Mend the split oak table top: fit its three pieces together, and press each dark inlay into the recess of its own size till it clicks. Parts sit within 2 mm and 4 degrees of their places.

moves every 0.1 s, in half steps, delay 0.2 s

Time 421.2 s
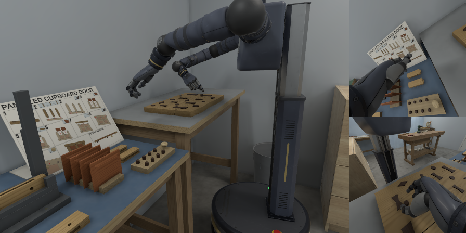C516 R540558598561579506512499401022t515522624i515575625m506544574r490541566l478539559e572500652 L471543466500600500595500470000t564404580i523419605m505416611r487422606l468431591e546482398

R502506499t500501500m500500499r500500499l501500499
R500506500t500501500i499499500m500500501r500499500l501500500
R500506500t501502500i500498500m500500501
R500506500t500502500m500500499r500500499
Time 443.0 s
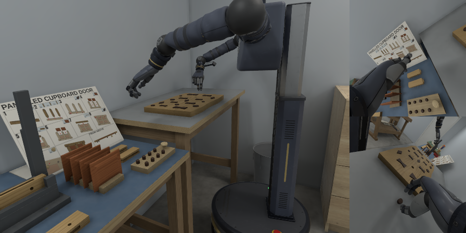C516 R544564644498600493470493405036t515521624i524572625m507573625r490540566l479540559e619484664 L471543466500600500595500470000t564404580i523419605m505416611r487422606l468431591e546482398

R500502500
hold
hold
R500518500t500503500i500497500m500497500
R500534500t500505500i500495500m500495500
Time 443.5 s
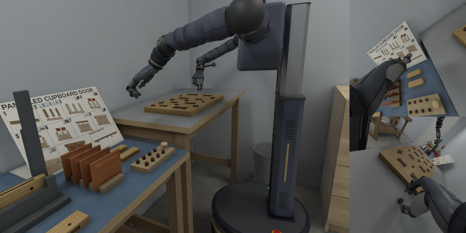C516 R544564644498600493470493405036t515521624i524572625m506573625r490540566l479540559e619484664 L471543466500600500595500470000t564404580i523419605m505416611r487422606l468431591e546482398

R502536499t500505500i500495500m500495500
R502526499t500502500i500498500m500498500
R500516500t500502500i500498500m500498500r500500499l500500499
Rt500502500i500498500m500498500r500500501l500499500
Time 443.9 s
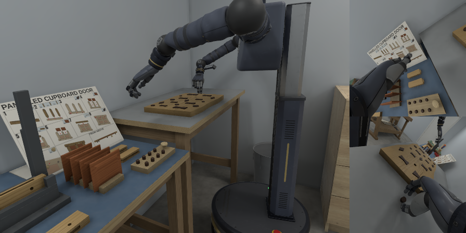C516 R544570644498600493470493405028t515526624i524568625m506568625r490540566l479540559e617485665 L470543466500600500595500470000t564404580i523419605m505416611r487422606l468431591e546482398

Rt500503499r499500500
Rt499500500r500500501
Rt499500500
hold
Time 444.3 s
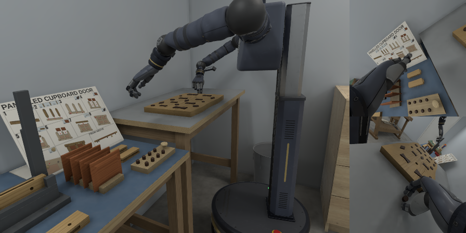C516 R544572644498600493470493405023t515528624i524565625m506566625r490540566l478539559e616486665 L471543466500600500595500470000t564404580i523419605m505416611r487422606l468431591e546482398

Rt500503500i500496500m500496500
Rt500505500i500495500m500495500
Ri500495500m500495500
Rt500504500i500495500m500495500
Rt500504500
Rt501503499i500498499m500499499r500500499
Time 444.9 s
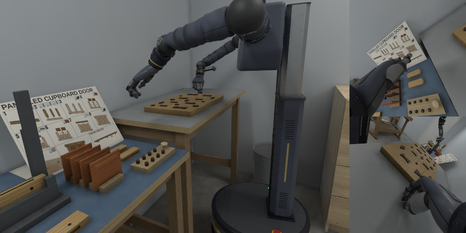C516 R544572644498600493470493405014t515532624i524561626m506561626r490540566l478539559e616486665 L471543466500600500595500470000t564404580i523419605m505416611r487422606l468431591e546482398

Rt501508497i499497498m500497498r500501498l501501498
Rt501513496i499495498m500495497r500500497
Rt501512496r500500497l501501497
Ri499494499m500494498r500500497
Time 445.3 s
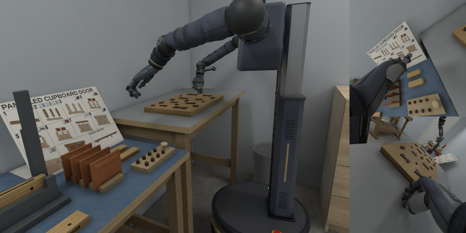C516 R544572644498600493470493405011t515533624i524559625m506560625r490540565l479539558e616486665 L471543466500600500595500470000t564404580i523419605m505416611r487422606l468431591e546482398

Ri499494498r500500497l500500498
Rr500500497l500500498
hold
R500496500r500500497l500501498
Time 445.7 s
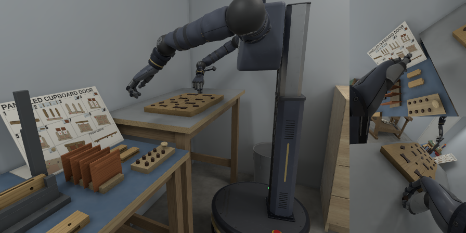C516 R544572644498600493470493405010t515534624i524559625m507559625r490540561l479540555e616486665 L471543466500600500595500470000t564404580i523419605m505416611r487422606l468431591e546482398

R500476500
R498456494r499501498l500501498
R490448463
R482450428
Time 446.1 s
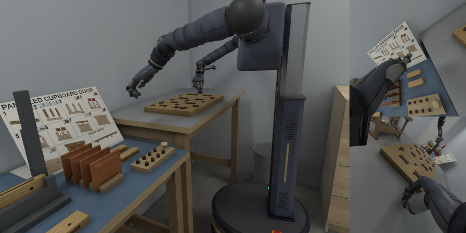C516 R544569644498600493470493405010t515534624i524559625m507559625r491540558l479541553e617485664 L470543466500600500595500470000t564404580i523419605m505416611r487422606l468431591e546482398

R474468405m499494497r500501499l500501499
R471488397e466498503
R470498395e452494503
R470498395m500495498r500501499l500500499e445500500
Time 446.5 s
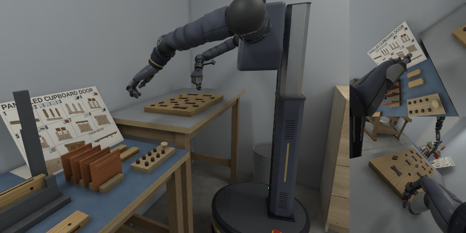C516 R540560627498600494470493405010t515534624i524559625m506559625r490541557l478542552e617484665 L471543466500600500595500470000t564404580i523419605m505416611r487422606l468431591e546482398

R471500394e440502499
R475502399
R480506425
R488510456
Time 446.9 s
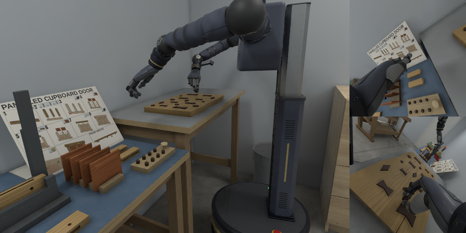C516 R533560604498600494470494405010t515534624i524559625m506559625r490542556l478542551e605484665 L471543466500600500595500470000t564404580i523419605m505416611r487422606l468431591e546482398

R495508482
hold
hold
hold
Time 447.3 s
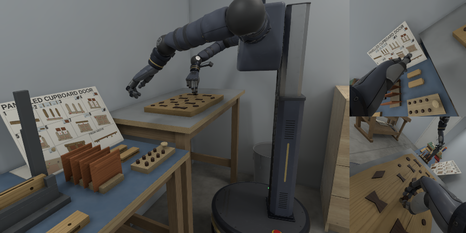C516 R531562595498600494470493405010t515534624i524559625m506559625r490542556l478542551e596485663 L470543466500600500595500470000t564404580i523419605m505416611r487422606l468431591e546482398

R500510500
R501520502
R501518502
R500510500
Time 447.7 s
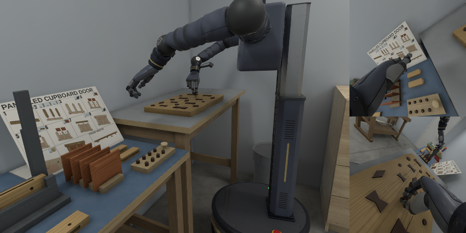C516 R531563596498600493470493405010t515534624i524559625m506559625r490542556l478542551e596485663 L470543466500600500595500470000t564404580i523419605m505416611r487422606l468431591e546482398

R500506500
R502506499
R502504499
R500504500
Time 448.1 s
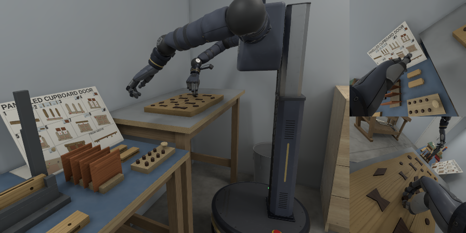C516 R531566596498600493470493405009t515534624i524559625m506559625r490542556l478542551e596486663 L471543466500600500595500470000t564404580i523419605m505416611r487422606l468431591e546482398

hold
hold
R500502500t500508498m500496499r500501500
R500500500t500506499i498495499m500497499
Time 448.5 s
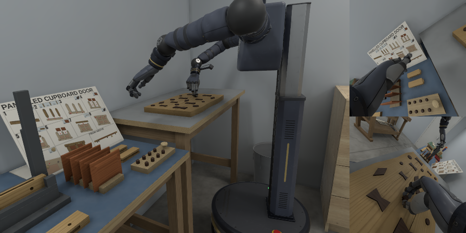C516 R531566596498600494470493405009t515534623i524559625m506559625r490542556l478542551e595486663 L471543466500600500595500470000t564404580i523419605m505416611r487422606l468431591e546482398

Rt500504499i499496499m500498499
Rt500503499i499497499m500498499r500500501l501499501
Rt500502500r500499502l501499502
Rm500499500r500499503l501499503
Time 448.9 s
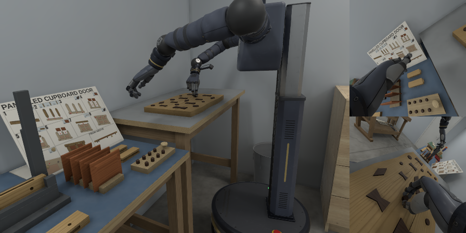C516 R531566596498600494470493405010t515534624i524559626m506559625r490543556l478542551e595486663 L471543466500600500595500470000t564404580i523419605m505416611r487422606l468431591e546482398

Rt500501500i499498499r500499503
Rr500499503l500499503
Rr500499503
Rt500501500i500499500m500499499l500499502
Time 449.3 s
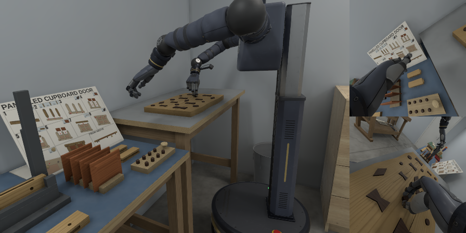C516 R531565596498600494470493405011t515533624i524559625m506560626r490542560l479541554e595486663 L471543466500600500595500470000t564404580i523419605m505416611r487422606l468431591e546482398

Rl501500502
Rt499500500r500500501
Rr500500501
hold
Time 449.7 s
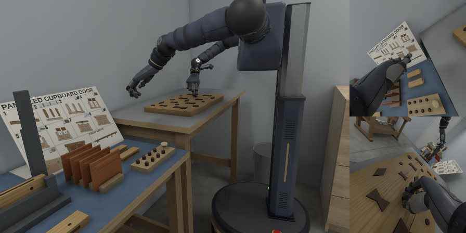C516 R531565596498600494470493405012t515533624i524560626m506561625r490541562l479540557e595486663 L471543466500600500595500470000t564404580i523419605m505416611r487422606l468431591e546482398

Rr500500501
hold
Rl500500501
Ri499498499m500498499
R500500500t500502499l500500499
R500498500r500500499
R499494498i500498500r500500498
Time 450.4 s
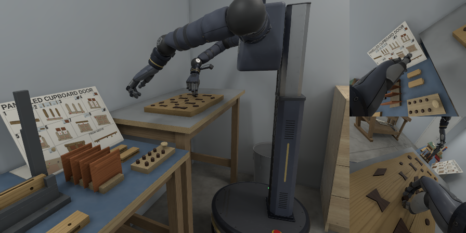C516 R531565596498600494470493405012t515533624i524560625m506560625r490541564l479540558e595486663 L471543466500600500595500470000t564404580i523419605m505416611r487422606l468431591e546482398

R496490493l500500499
R492492484
R489496476
R487500477
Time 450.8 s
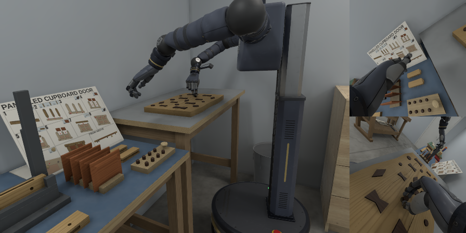C516 R530564595498600494470493405012t515532624i524559626m506560625r490541562l479540556e595486663 L471543466500600500595500470000t564404580i523419605m505416611r487422606l468431591e546482398

R488504482
R492506488
R499508496
hold
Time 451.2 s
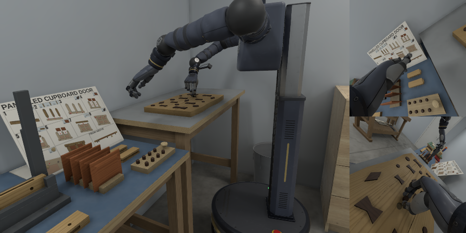C516 R528564590498600494470493405012t515532624i524559626m506560625r490541562l479540556e590486662 L470543466500600500595500470000t564404580i523419605m505416611r487422606l468431591e546482398

hold
hold
hold
Rt501502500m500499500
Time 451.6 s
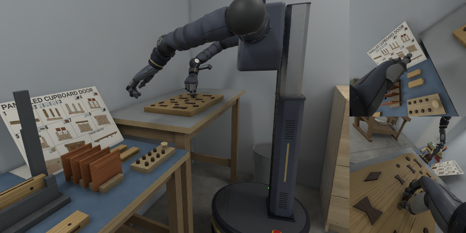C516 R528565590498600493470493405012t515532624i524559626m506560625r490541562l479540556e590487662 L471543466500600500595500470000t564404580i523419605m505416611r487422606l468431591e546482398

hold
Rt500501500i500499499r500500501l500500501
hold
hold
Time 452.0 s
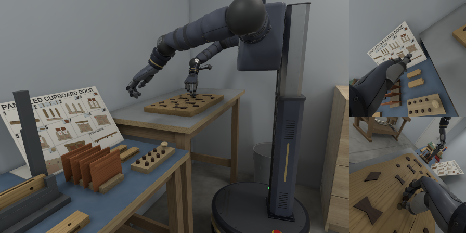C516 R528565590498600493470493405012t515532624i524559626m506560625r490541562l479540556e590487662 L471543466500600500595500470000t564404580i523419605m505416611r487422606l468431591e546482398

Rt500501500
Rt501500500i500500501m500501500r500500499l500500499
Rt500499500i500502500m500502500
Rt500497500i500503500m500503500
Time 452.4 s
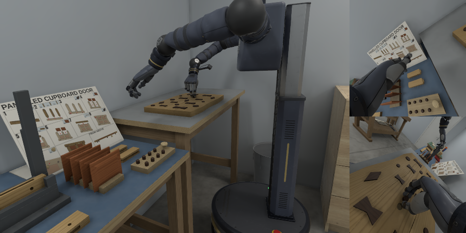C516 R528565590498600493470493405013t515532624i524559625m506560625r490541563l478540557e590487662 L471543466500600500595500470000t564404580i523419605m505416611r487422606l468431591e546482398

Rt500496500i500504500m500504500
Rt500496500i500506500m500505500r500500501l500500501
Rm500504500r500500502l500500502
Ri500503500l501499502
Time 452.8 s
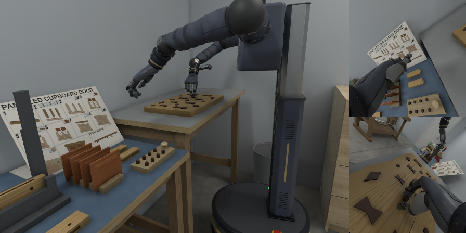C516 R528565590498600493470493405020t515528624i524563625m506564625r490541562l478540556e590487662 L470543466500600500595500470000t564404580i523419605m505416611r487422606l468431591e546482398

Rr500500502l501499502
Rr500500502
Rl500500501
hold
R499498498503500498500e493488500
R499496498508500497500e483482497
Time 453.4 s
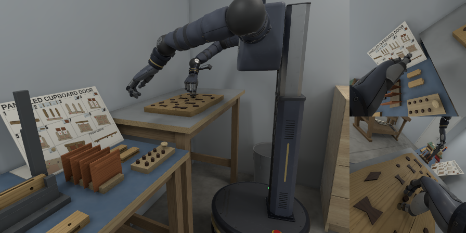C516 R528565590498600493470493405025t515527624i524567625m506567625r491541565l479539559e590487662 L470543466500600500595500470000t564404580i523419605m505416611r487422606l468431591e546482398

R499496498509500499500
hold
hold
hold
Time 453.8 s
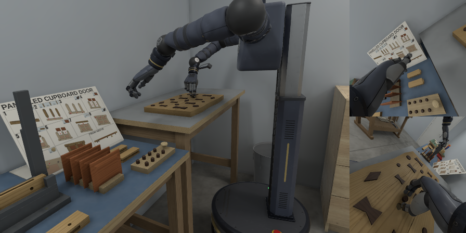C516 R528565590499600498470498405025t515527624i524567625m506567625r491541565l479539559e587484661 L470543466500600500595500470000t564404580i523419605m505416611r487422606l468431591e546482398

Rt500505500i500495500m500495500
hold
R500502500t500505500i500495500m500495500
Rt500504500i500495500m500495500
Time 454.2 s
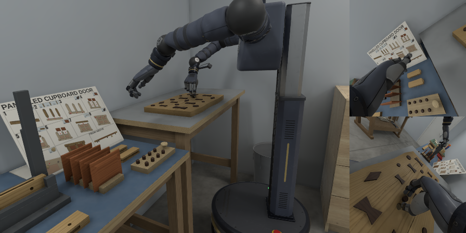C516 R528565590499600498470498405020t515529624i524564625m506565625r491541565l479539559e587484661 L471543466500600500595500470000t564404580i523419605m505416611r487422606l468431591e546482398

Rt500503499i499498499m500498499
Rt501507498i499497499m500497498r500500499l500501499
Rt501512496i499496498m500495497r499500497l501500497
Ri499495498l501501497
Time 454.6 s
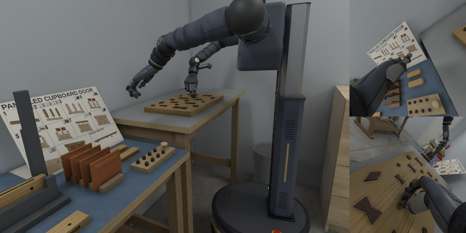C516 R528565590499600498470498405013t515533624i524560625m506561625r491541565l479539559e587484661 L471543466500600500595500470000t564404580i523419605m505416611r487422606l468431591e546482398

Rr500500497
Ri499495499r500500497l501500498
Rl500500498
Rr500500497l500500498
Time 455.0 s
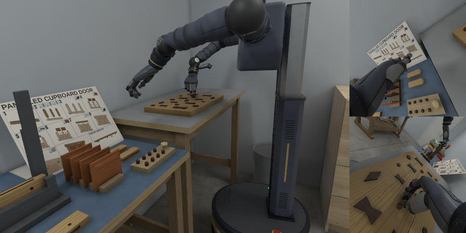C516 R528565590499600498470498405010t515534624i523560625m507560624r490541562l479540556e587484661 L470543466500600500595500470000t564404580i523419605m505416611r487422606l468431591e546482398

hold
Rr500501497l500501498
hold
hold
R500502500t500510497r500501499l500501499
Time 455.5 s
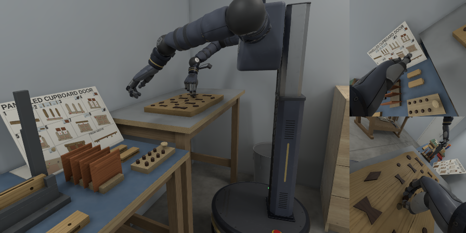C516 R528565590499600498470498405010t515534624i523560625m507560624r490541558l479540553e587484661 L470543466500600500595500470000t564404580i523419605m505416611r487422606l468431591e546482398

hold
hold
hold
R500498500t500507498i500497499m499496499r499501499l500500499
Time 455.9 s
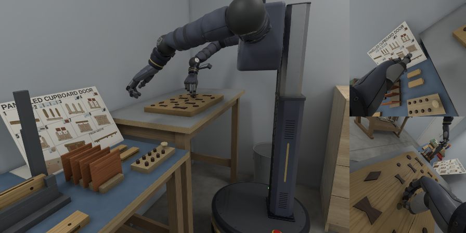C516 R528565590499600498470498405010t515534624i523560625m507560624r490542557l478542552e587484661 L471543466500600500595500470000t564404580i523419605m505416611r487422606l468431591e546482398

R501496502t500505498i500498499m500497499
R503492505t500503499m500498499
R507492510i500499500m500498500r500500501l501500501
R510494515t500502500m500499500r500499502l501499502
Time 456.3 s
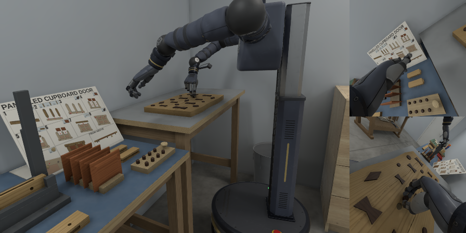C516 R528565590499600498470498405011t515534624i524560625m506561625r490543556l478542551e587484661 L470543466500600500595500470000t564404580i523419605m505416611r487422606l468431591e546482398

R513498520r500499503l501499503
R514500522t500502500i500499500r500499503
R512502518l500499502
R507502510t500502499r500499502
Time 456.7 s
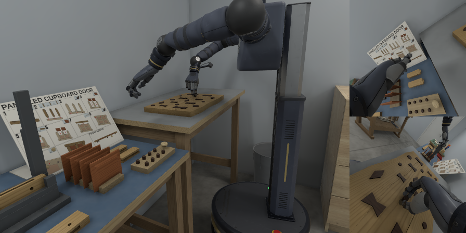C516 R530564594499600498470498405012t514533624i524560625m506561625r490542559l478541553e591484662 L471543466500600500595500470000t564404580i523419605m505416611r487422606l468431591e546482398

Rl501500501
Ri499500499l501500501
Rt500501500r500500501
R500502500l500500501
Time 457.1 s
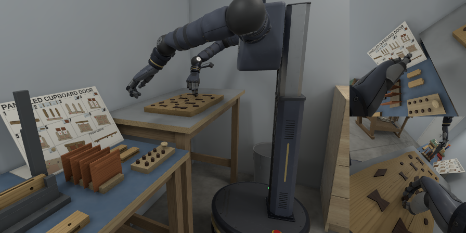C516 R531564596499600498470498405012t514533624i524560625m506561625r490541561l479540555e594484663 L471543466500600500595500470000t564404580i523419605m505416611r487422606l468431591e546482398

hold
R500500500t501502500
hold
hold
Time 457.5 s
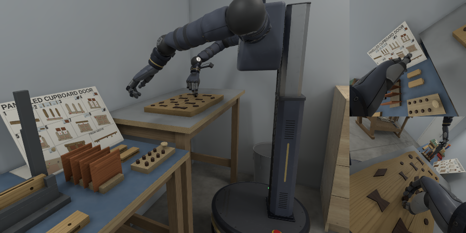C516 R531564596499600498470498405013t514532624i523560625m506561625r490541562l478540556e594484663 L471543466500600500595500470000t564404580i523419605m505416611r487422606l468431591e546482398

hold
R499502498
R499504498
R500504500
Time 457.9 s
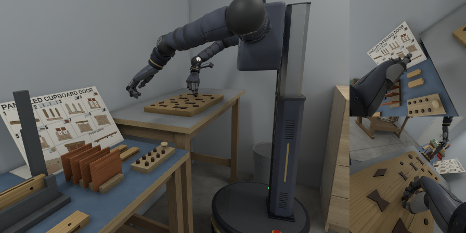C516 R531564596499600498470498405013t515533624i523561625m506561625r490541562l478540556e594484663 L471543466500600500595500470000t564404580i523419605m505416611r487422606l468431591e546482398

R500504500
R500504500
R500504500
hold
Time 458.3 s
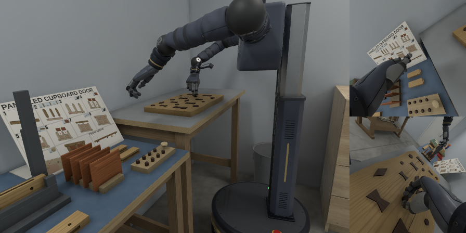C516 R531565595499600498470498405013t515533624i523561625m506561625r490541562l478540556e594485663 L471543466500600500595500470000t564404580i523419605m505416611r487422606l468431591e546482398

hold
Rt499502499
hold
R501500502
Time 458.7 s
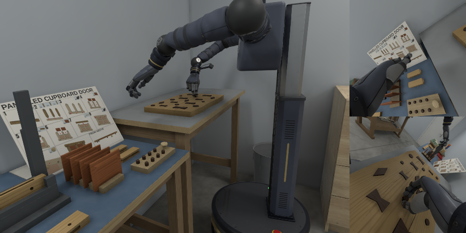C516 R531566595499600498470498405013t515533624i523561625m506561625r490541562l478540556e594485663 L470543466500600500595500470000t564404580i523419605m505416611r487422606l468431591e546482398

hold
hold
hold
Rt500501500m500499500
Rt501500500m500499500
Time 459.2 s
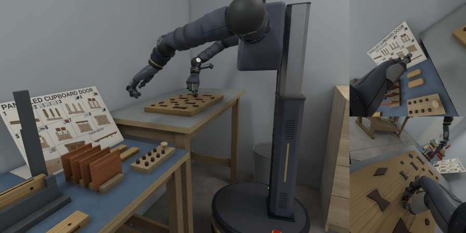C516 R531566596499600498470498405013t514533624i523561625m506561625r490541562l478540556e594485663 L471543466500600500595500470000t564404580i523419605m505416611r487422606l468431591e546482398

Rt500498500i500502500m500502500
hold
hold
Rm500501500r500500501l500500501
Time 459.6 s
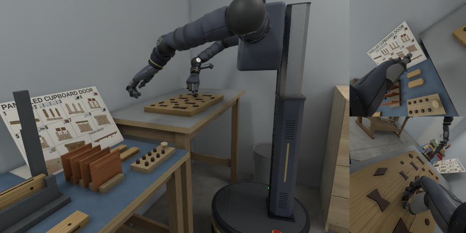C516 R531566596499600498470498405015t515531624i523561625m506562625r490541562l478540556e594485663 L471543466500600500595500470000t564404580i523419605m505416611r487422606l468431591e546482398

Rr500500502l500500502
Ri500501501
Rt500499500r500500502
Rr500500502l501500501
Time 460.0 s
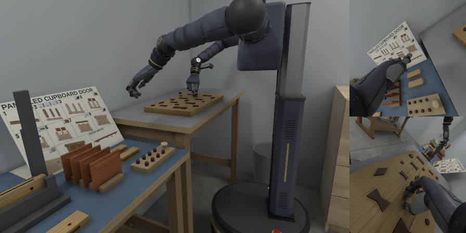C516 R531566596499600498470498405017t515531624i523563625m506563625r490541563l478540557e594485663 L470543466500600500595500470000t564404580i523419605m505416611r487422606l468431591e546482398

hold
Rr500499501
Rr500499501l500499501
hold
